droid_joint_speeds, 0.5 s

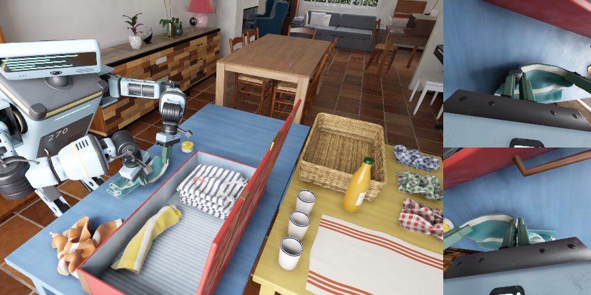R joints 120 26 -81 86 95 -82 -121, 574 -63 58, 0 30 -95, 1 -95 -30, 4. L joints 120 31 -81 91 94 -82 -121, 566 91 59, 1 -30 -95, -1 -95 30, 10. Torso joints 288. Base. Camera 1166 -675 740, -35 77 -54, 90 44 4

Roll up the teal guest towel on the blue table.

[-0.15, 0.33, 0.36, 0.22, 0.45, 0.33, -0.12, 1.00, -0.16, 0.32, 0.36, 0.14, 0.50, 0.33, -0.19, 0.95, -0.002, 0.000, 0.000, 0.000]
